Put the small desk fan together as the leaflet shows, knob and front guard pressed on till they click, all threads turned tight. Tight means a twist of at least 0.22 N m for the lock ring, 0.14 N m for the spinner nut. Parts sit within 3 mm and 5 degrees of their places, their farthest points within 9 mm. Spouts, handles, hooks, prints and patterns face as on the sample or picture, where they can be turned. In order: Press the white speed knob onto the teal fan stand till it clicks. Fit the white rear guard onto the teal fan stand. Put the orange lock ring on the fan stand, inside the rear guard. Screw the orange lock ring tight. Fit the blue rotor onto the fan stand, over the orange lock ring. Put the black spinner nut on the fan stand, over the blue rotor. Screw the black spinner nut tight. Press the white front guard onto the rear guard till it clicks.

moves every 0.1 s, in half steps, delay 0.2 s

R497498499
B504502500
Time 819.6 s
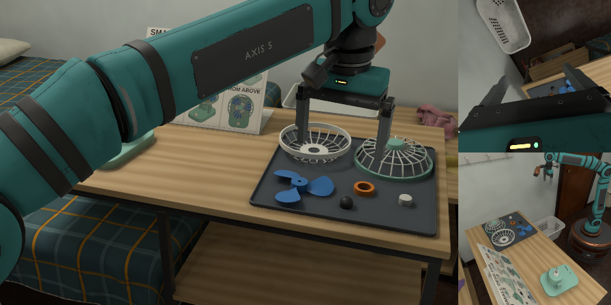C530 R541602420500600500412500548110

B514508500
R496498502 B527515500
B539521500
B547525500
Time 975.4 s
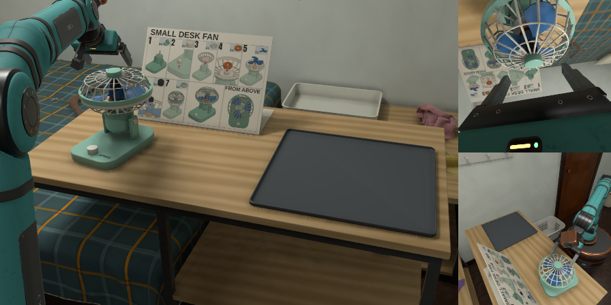C530 R417619582510573567401500515110

R499476478
hold
hold
hold
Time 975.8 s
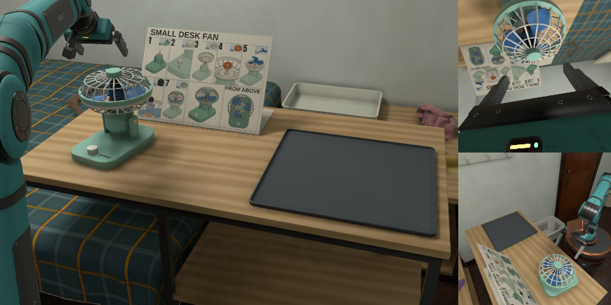C530 R416612576510573567401500515110

hold
hold
hold
hold
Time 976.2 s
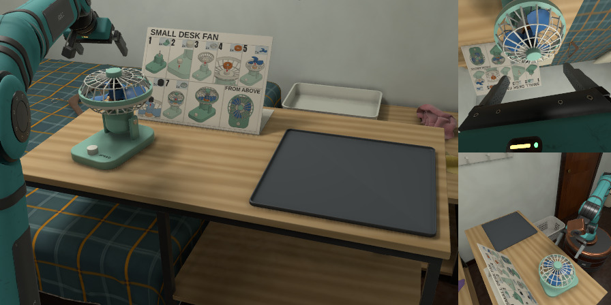C530 R416612576510574567401500515110

hold
hold
hold
hold
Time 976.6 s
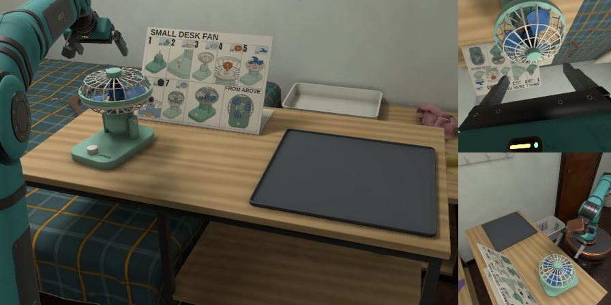C530 R416612576510574567401500515110

done
